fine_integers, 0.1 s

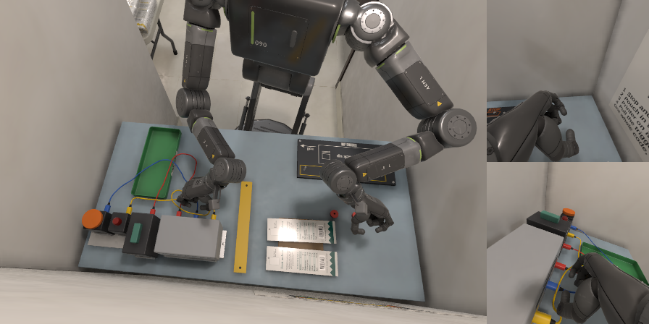R 533 -96 86, 34 5 -94, 16 -99 0, 15, tips 17 26 106, 17 68 107, 7 44 74, -10 40 66, -22 39 59. L 450 415 166, 55 26 -80, 43 -90 0, 17, tips 17 -25 107, 17 -70 108, 6 -44 74, -9 -40 66, -21 -39 59. Base. Camera 682 132 971, -37 -14 -92, -34 94 -1
53258,-9577,8649,-30588,-2452,-5404,1503,1730,2585,10589,1722,6822,10673,652,4356,7351,-964,4011,6564,-2160,3868,5932,44987,41536,16577,-27829,-6353,-9373,1680,1690,-2487,10662,1685,-6981,10793,621,-4354,7416,-943,-3977,6554,-2149,-3924,5933,0,0,0

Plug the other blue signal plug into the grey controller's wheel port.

51341,-9090,8799,-30353,-3634,-5342,1925,1646,2274,10671,1635,7131,10753,652,4356,7469,-967,4018,6524,-2144,3859,5951,44979,41535,16581,-27827,-6354,-9384,1683,1693,-2479,10664,1705,-7010,10755,622,-4366,7375,-949,-4028,6520,-2134,-3938,5949,9,-5,2
